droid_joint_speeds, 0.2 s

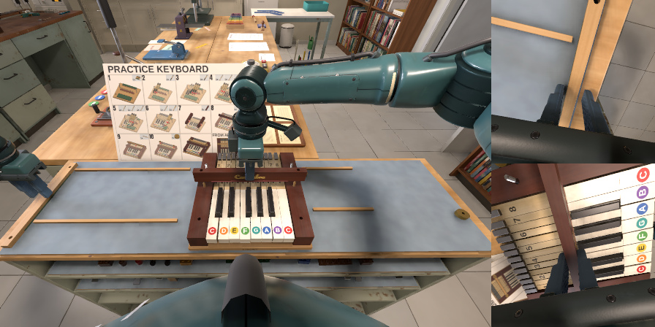R joints 100 14 -104 90 100 -79 -17, 453 -9 120, 0 0 -100, -100 -1 0, 14. L joints 61 72 -65 71 83 -85 -2, 450 550 42, -1 0 -100, 0 100 0, 27. Torso joints 357. Base. Head 0 45. Camera 111 0 488, 71 0 -70, 0 -100 0

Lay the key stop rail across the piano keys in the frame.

[-0.04, -0.01, -0.02, 0.00, -0.03, 0.03, 0.00, 1.00, -0.01, 0.00, 0.00, 0.01, 0.00, 0.01, 0.01, 0.75, 0.000, 0.000, 0.000, 0.00, 0.00, 0.00]
